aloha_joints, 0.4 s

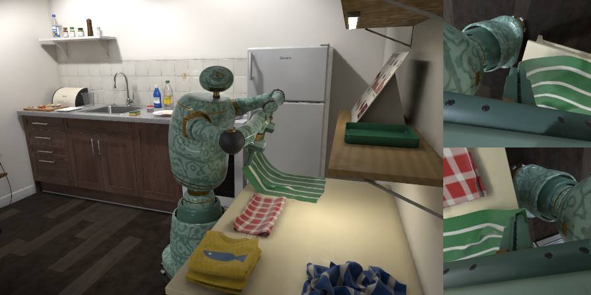R joints 102 44 -83 133 147 -117 40, 332 -150 915, -24 0 -97, -97 0 24, 2. L joints 118 43 -94 136 147 -103 34, 314 142 937, -23 -1 -97, 97 0 -23, 2. Torso joints 215. Base. Camera 725 -1521 1392, -34 90 -27, 94 35 -2
[2.054, 0.748, -1.635, 2.379, 2.565, -1.804, 0.601, 0.02, 1.783, 0.764, -1.444, 2.325, 2.559, -2.041, 0.699, 0.02, 0.215, 0.000, 0.000, 0.000]

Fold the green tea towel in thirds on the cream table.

[2.028, 0.749, -1.638, 2.378, 2.547, -1.808, 0.599, 0.00, 1.761, 0.758, -1.445, 2.322, 2.545, -2.050, 0.706, 0.01, 0.216, 0.000, 0.000, 0.000]
